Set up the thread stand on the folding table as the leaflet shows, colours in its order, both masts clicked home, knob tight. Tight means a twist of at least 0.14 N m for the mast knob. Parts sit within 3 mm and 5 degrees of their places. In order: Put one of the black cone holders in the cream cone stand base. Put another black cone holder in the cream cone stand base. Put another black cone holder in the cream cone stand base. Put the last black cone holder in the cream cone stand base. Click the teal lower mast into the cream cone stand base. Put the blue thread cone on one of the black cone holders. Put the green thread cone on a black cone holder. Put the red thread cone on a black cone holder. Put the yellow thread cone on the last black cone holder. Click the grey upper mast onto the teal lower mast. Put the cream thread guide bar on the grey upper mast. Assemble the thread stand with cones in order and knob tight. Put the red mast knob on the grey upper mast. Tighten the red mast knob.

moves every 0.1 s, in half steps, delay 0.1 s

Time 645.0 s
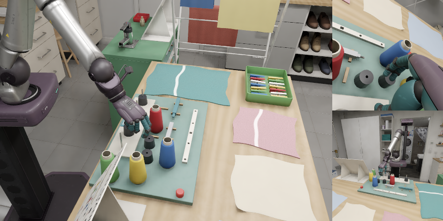C538 R476661425500600502580502441052t515513624i524580625m506580625r490541565l479540559e402549477

R526508455496554500500
R526508457498552500500l500499500
R526508457498548498500e574586579
R522512460498544500500e569586565
R517522470498534500500
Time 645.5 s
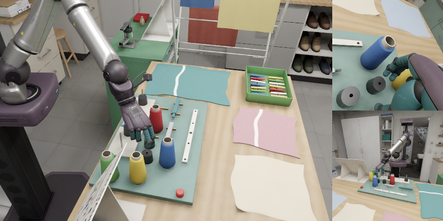C538 R481663416500600501555501416052t515513624i524580625m506580625r490540566l479539560e417564494

R510530481500522500500
R503526490500512500500
hold
hold
hold
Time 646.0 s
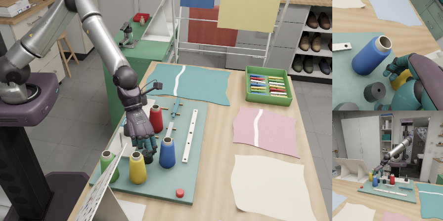C538 R483667413500600501543501410052t515513624i524580625m506580625r490540566l479539559e423571497

R498500498
hold
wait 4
R498512496
R498526496498500500500
R498540498
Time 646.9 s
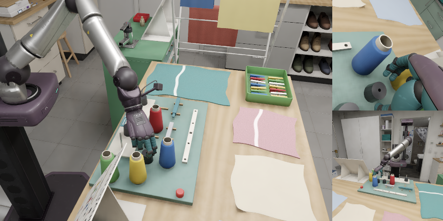C538 R483669412500600500543501410052t515513624i524580625m506580625r490540566l479539559e424572497

R498544498
R498540500
R498530498500500498500
R498518498
hold
